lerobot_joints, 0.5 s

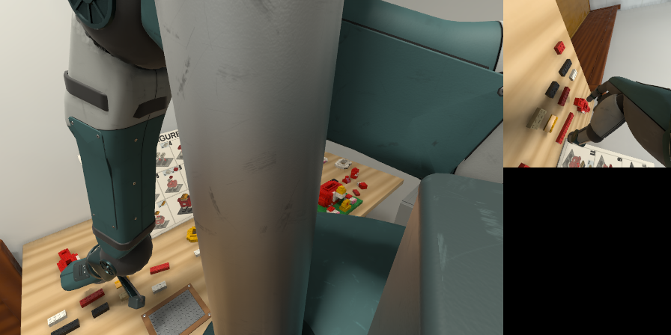R joints -97 62 100 -37 -57, -1 627 73, 44 51 -73, -76 65 0, 50, tips 15 3 124, 15 91 125, 6 44 75. Torso joints 806. Base. Camera -132 130 533, 75 47 -47, 52 -86 -3
{"j1.pos": -97.4, "j2.pos": 62.3, "j3.pos": 100.5, "j4.pos": -36.8, "j5.pos": -57.0, "grip.pos": 52, "thumb_x.pos": 15.2, "thumb_y.pos": 2.6, "thumb_z.pos": 124.1, "index_x.pos": 15.2, "index_y.pos": 91.0, "index_z.pos": 125.4, "middle_x.pos": 5.9, "middle_y.pos": 44.0, "middle_z.pos": 74.5, "t1.pos": 806.3, "forward.pos": 0.0, "left.pos": 0.0, "turn_left.pos": 0.0}

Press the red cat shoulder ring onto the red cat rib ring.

{"j1.pos": -97.1, "j2.pos": 62.1, "j3.pos": 91.0, "j4.pos": -25.2, "j5.pos": -57.1, "grip.pos": 52, "thumb_x.pos": 15.1, "thumb_y.pos": 2.7, "thumb_z.pos": 124.1, "index_x.pos": 15.2, "index_y.pos": 91.2, "index_z.pos": 125.4, "middle_x.pos": 5.9, "middle_y.pos": 44.0, "middle_z.pos": 74.7, "t1.pos": 806.2, "forward.pos": 0.0, "left.pos": 0.0, "turn_left.pos": 0.0}
